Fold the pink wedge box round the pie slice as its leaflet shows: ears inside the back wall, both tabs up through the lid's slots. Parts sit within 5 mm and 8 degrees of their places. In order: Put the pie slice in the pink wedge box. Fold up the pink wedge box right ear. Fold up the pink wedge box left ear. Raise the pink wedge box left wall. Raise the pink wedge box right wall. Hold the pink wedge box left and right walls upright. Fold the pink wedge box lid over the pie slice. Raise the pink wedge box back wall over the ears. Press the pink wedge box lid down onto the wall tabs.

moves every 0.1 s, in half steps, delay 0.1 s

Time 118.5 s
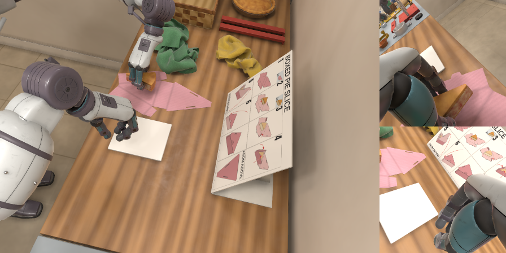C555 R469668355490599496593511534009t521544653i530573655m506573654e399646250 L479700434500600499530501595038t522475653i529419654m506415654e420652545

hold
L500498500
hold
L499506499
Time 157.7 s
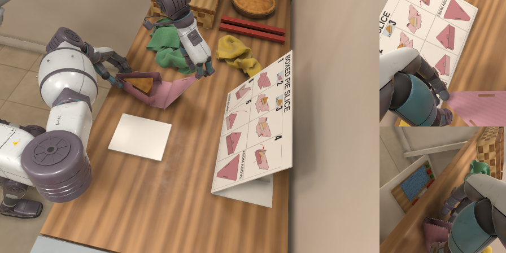C555 R461706438564573478517515597047t522528653i530603654m506587654e451643316 L524675428513597520432494573015t522460653i530425654m506424654e431621524

L412474524488498516500i500501500e455496554
L410486523490498513500e451496555
L411498521495500509500
L413508520497500506500i500499500
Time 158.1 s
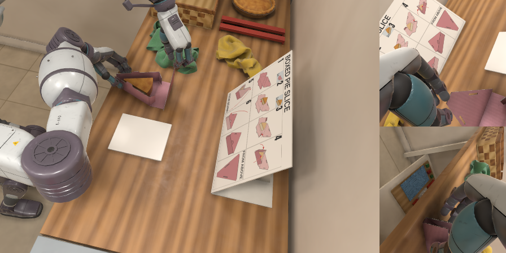C555 R461706438564573477517515597047t522528653i530603654m506587654e451643316 L505670432505599513432494573015t522460653i530426654m506424654e421620536

L414518518e456510547
L421526517i500498501e459508541
L431528515i500498501e464510535
L451526511i500498501e475514526
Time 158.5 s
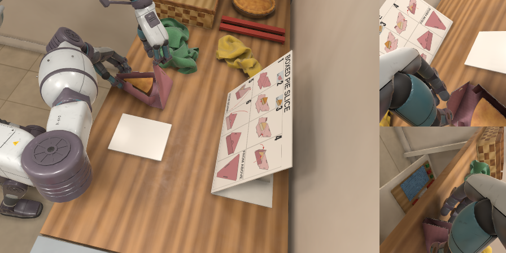C555 R461706438564573478517515597047t522528653i530603654m506587654e451643316 L488674436504599512432493573015t522460653i530425654m506424654e412621546

L472518507e486508515
L511498497e507496493
L549476489e525484474
L577468482
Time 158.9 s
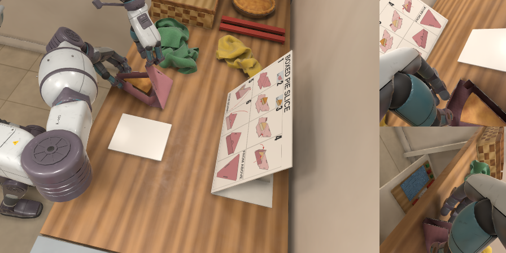C555 R461706438564573477517515597047t522528653i530603654m506587654e451643316 L484676437503599512432493573016t522460653i530424655m506424654e409623549

L590472480
L594482479501500499500e551494449
L594492479501500496500e549490445
L586504479505500491500
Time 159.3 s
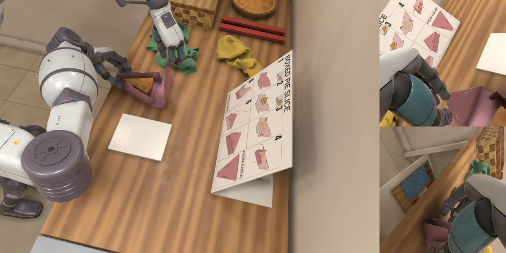C555 R461706438564573477517515597047t522528653i530603654m506587654e451643316 L504670432502599513432492573016t522460653i530423655m506424654e418620539

L581510481508502488500
L590500477512502484500e544492442
L601490474515502481500e546480428
L597486473515502481500
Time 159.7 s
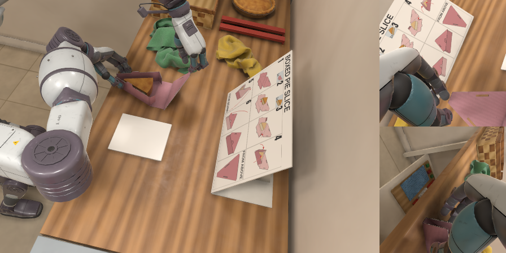C555 R461706438564573477517516597047t522528653i530603654m506587654e451643316 L522670428510598519432493573016t522460653i530423655m506424654e428619528

L581490478514500485500
L549494489508500488500
hold
L501498501
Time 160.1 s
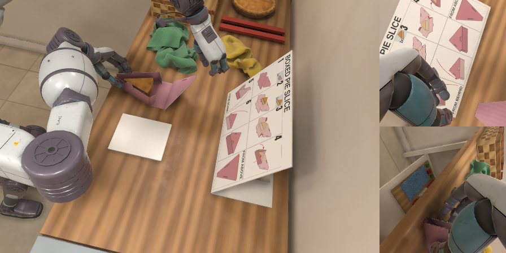C555 R461707438564573477517515597047t522528653i530603654m506587654e451643316 L537669425517595526432492573016t522460653i530423655m506424654e435617515

hold
L500500500500500500500
hold
hold
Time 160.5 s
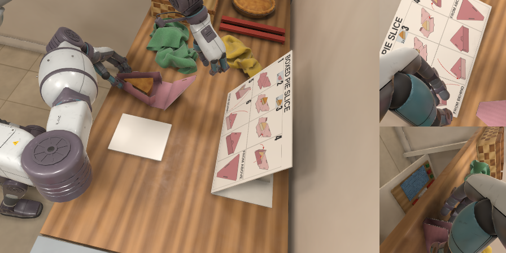C555 R461706438564573477517515597047t522528653i530603654m506587654e451643316 L536668425518595526432493573016t522460653i530423655m506424654e435617516

R499500501 L507508496489480503500t500502500i500498499m500498500
R496500502 L515514490478458506500t500506500i500495499m500494500e504496490
R494500503 L522520488471442508500t500509501i500492500m500491501
R493500502 L525520488469438509500t500511500i500490500m500489500
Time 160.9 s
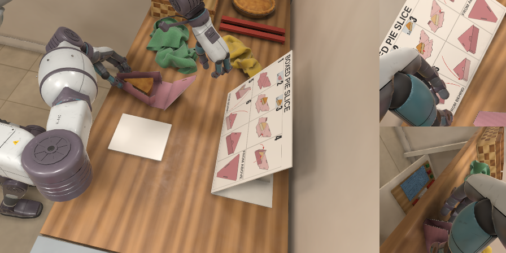C555 R460706438564573477517515597047t522528653i530603654m506587654e451643316 L538670423510598519419497559023t521464653i530420654m506420654e436617515

L522534491469440509500t500511500i500489500m500489500
R499500501 L521546495475448506500t500511500i500489500m500489500e510518493
L503554500484468502500t500511500i500489500m500489500e503512503
L480550503494488500500t500512500i500489500m500489500
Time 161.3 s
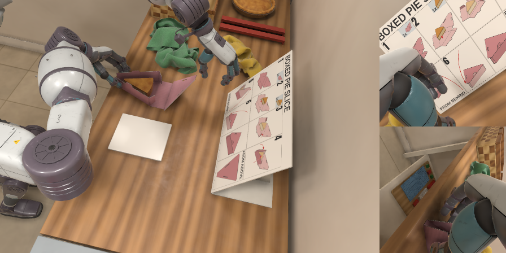C555 R460706438564573477517515597047t522528653i530603654m506587654e451643317 L542678421500600501403500523049t521477653i530407654m506406654e438620512

L455516510t500511500i500490500m500490500
L435480513t500507500
L418466517t500505500m500497500e459476552
L409478518t500503500e458476551
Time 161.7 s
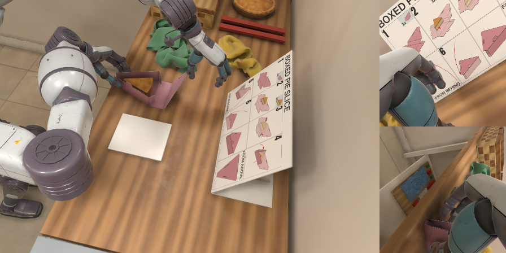C555 R459706438564573477517515597047t522528653i530603654m506587654e451643317 L532679423500600500402500521072t521488653i530396654m506395654e435620518

L410500520500500508500e463486545
L417524518503500517500e474496533
L430550513505500527500t500500499e492506514
L442566512508500532500t500499500
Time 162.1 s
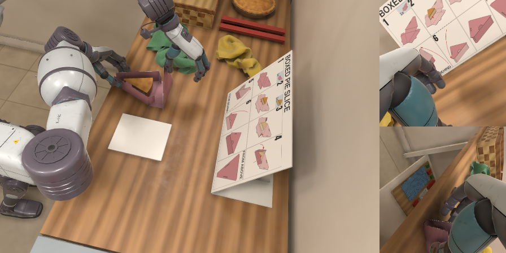C555 R459706438564573477517515597047t522528653i530603654m506587654e451643317 L514681427494600501402494521074t521490653i530396654m506395654e427617527

L458568510508500532500
L469556507506502525500
L483530503503502514500
hold
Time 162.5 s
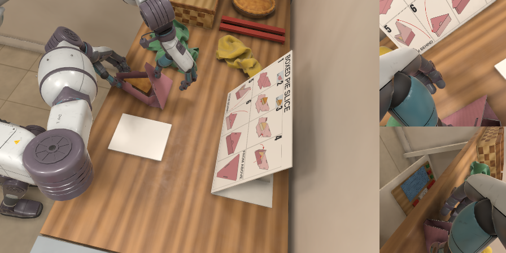C555 R460706438564573477517515597047t522528653i530603654m506587654e451643317 L506692428477597505405476521073t521489653i530395654m506395654e429620527

hold
hold
hold
L499512501505500518500t500501500
L497524503508500535500e531506458
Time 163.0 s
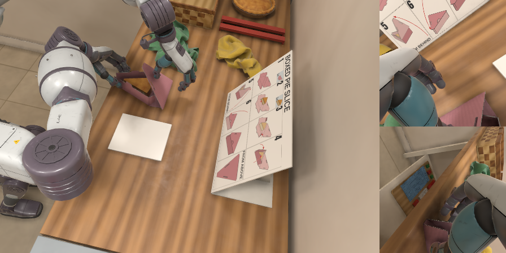C555 R459706438564573477517515597047t522528653i530603654m506587654e451643317 L505693429475597506406474521073t521488653i530395654m506395654e429621527

L496532502510500545500e539512446
L496530502510500545500e541520445
L496530502508500538500e534520452
L496528502507500528500
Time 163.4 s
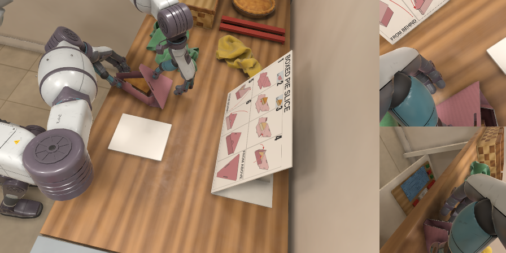C555 R459706438564573477517515597047t522528653i530603654m506587654e451643317 L503698429449585511417448519073t521489653i530395654m506395654e436624517

L494522503505500515500t500501499
L493510502
L489502503
L486500503t500499500
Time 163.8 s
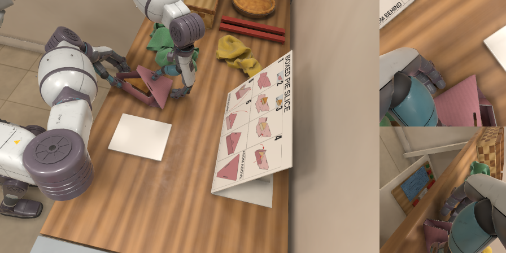C555 R460706438564573477517515597047t522528653i530603654m506587654e451643317 L501702430438577514425437517074t521490653i530395654m506395654e440626513

L486496503500500497500
L487492502500500494500
L487486502498500493500t500500501
L486482503497500492500
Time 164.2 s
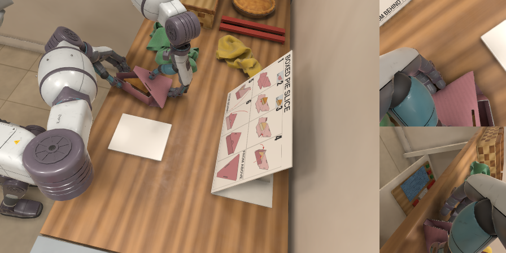C555 R460706438564573477517515597047t522528653i530603654m506587654e451643317 L499701430440579514423438517073t521489653i530395654m506395654e438625515

L485482505498500490500
L480482503498500490500
L477482504498500493500m500502500
L479482505498500496500
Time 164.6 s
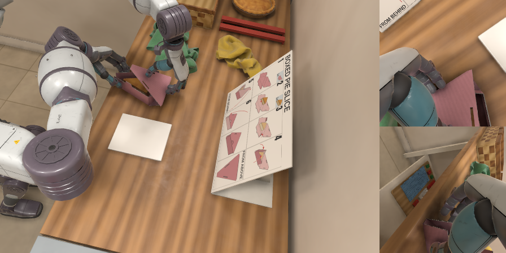C555 R459706438564573477517515597047t522528653i530603654m506587654e451643317 L496698431445583513419444518074t521489654i530395654m506394654e435623520

Ri500501500 L485490505i500501500m500501500
Lt500496500i500504501m500502500
Li500504500
hold
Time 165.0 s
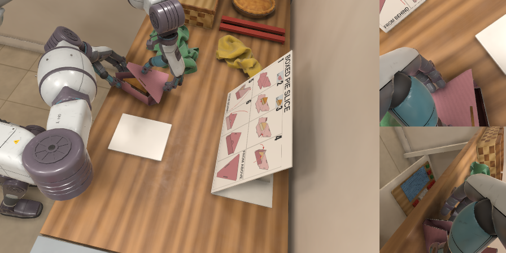C555 R459706438564573477517515597049t523527653i530603654m506588654e451643317 L493695432447584512418446519074t521489654i530395655m506392655e432622523

hold
L493498502t500501500i500501500
L490492502e494490503
L486488503t500502500i499500500e492488506
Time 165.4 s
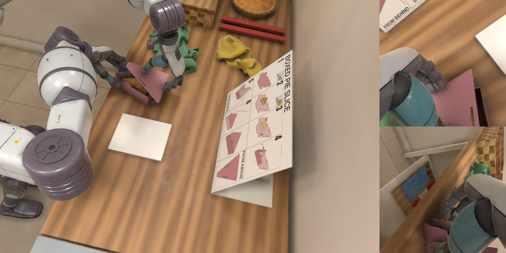C555 R459706438564573477517515597048t523527653i530603654m506588654e451643317 L493695432447584512418446519070t521486654i530397654m506393655e432622523

L483490503t500502500e492488506
L483490503m500500499e492494509
R503500500 L485494505t500502500e492494509
L492506503i501499500e497504506
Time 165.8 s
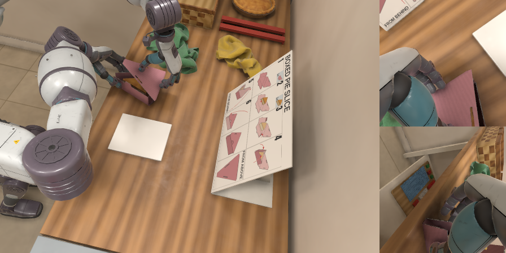C555 R459706438564573477517515597048t523527653i530603654m506588654e451643317 L490693432447584512418446519072t521487654i529396654m506393655e430620524

R503500500 L500518500t500500499i501500500m500501500e503508500
L500526500t500498500i500501501
R504500498 L493530502i500500501
L483534503t500499500
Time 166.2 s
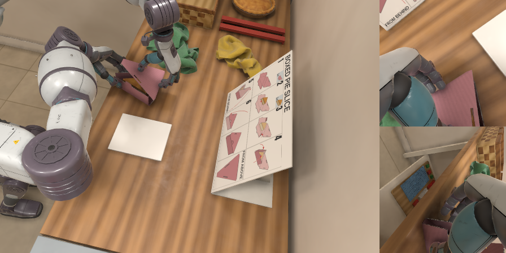C555 R460706438564573477517515597048t523527653i530603654m506588654e451643317 L490693432448585512417447519071t521488653i529399654m506393654e430620525

R506502500 L479536505t500502500i501493501m500502501
L480534506i502489501
L487530505i502487501m500501500
R503500500 Li501493500
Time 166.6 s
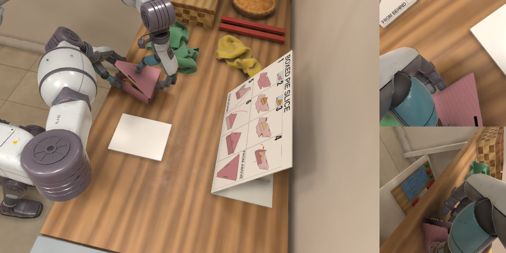C555 R460706438564573477517515597047t522528653i530603654m506587654e451643316 L487698433448585512417447519071t521488653i530397655m506395655e429622527

Li500498500
L499498499500500500500i499501500
hold
Lm500501500
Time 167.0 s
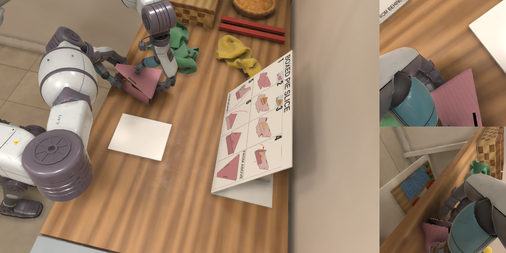C555 R460706438564573477517515597047t522528653i530603654m506587654e451643316 L486698433447584512418445518075t521489653i530393655m506394654e430622526

R500500500 L499500501i500502500
R499498499 L497498500
L494496500m500501500
L493498502i500502500
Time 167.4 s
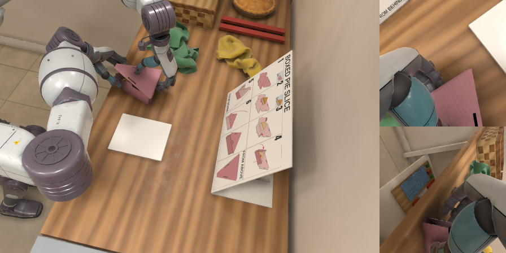C555 R460706438564573477517515597047t522528653i530603654m506587654e451643316 L486698433447584512418446518074t521489653i530394655m506395654e430622526

L493500502m500502500
L493500502
Li500502500
L496500502
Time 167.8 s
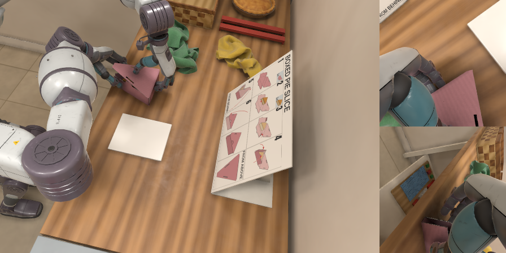C555 R460706438564573477517515597047t522528653i530603654m506587654e451643316 L485698433447584512418446518073t521489653i530395655m506395654e429622527

L497500500i500502500
hold
hold
hold
